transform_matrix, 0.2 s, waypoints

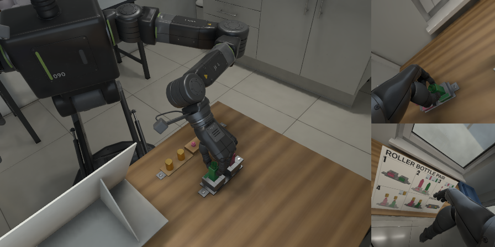R 453 -138 283, 0 0 -100, 100 0 0, 96, tips 15 -12 123, 21 106 124, 4 106 125, -13 107 122, -28 104 102. L 554 291 67, -2 -1 -100, -91 -41 3, 8, tips 16 -28 124, 17 -58 126, 7 -45 62, -10 -43 56, -22 -42 51. Base. Camera 944 115 641, -70 20 -69, 35 93 -9
right matrix: 0.000 1.000 -0.003 0.453 1.000 0.000 -0.001 -0.138 -0.001 -0.003 -1.000 0.283; gripper: 0.096; thumb: 0.015 -0.012 0.123; index: 0.021 0.106 0.124; middle: 0.004 0.106 0.125; ring: -0.013 0.107 0.122; little: -0.028 0.104 0.102
left matrix: 0.415 -0.910 -0.024 0.554 -0.910 -0.415 -0.009 0.291 -0.002 0.025 -1.000 0.067; gripper: 0.008; thumb: 0.016 -0.028 0.124; index: 0.017 -0.058 0.126; middle: 0.007 -0.045 0.062; ring: -0.010 -0.043 0.056; little: -0.022 -0.042 0.051
base: 0.000 0.000 0.000

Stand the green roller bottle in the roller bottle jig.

left matrix: 0.415 -0.910 -0.024 0.553 -0.910 -0.415 -0.009 0.289 -0.002 0.025 -1.000 0.061; gripper: 0.000; thumb: 0.020 -0.057 0.114; index: 0.021 -0.031 0.113; middle: 0.007 -0.045 0.063; ring: -0.011 -0.042 0.056
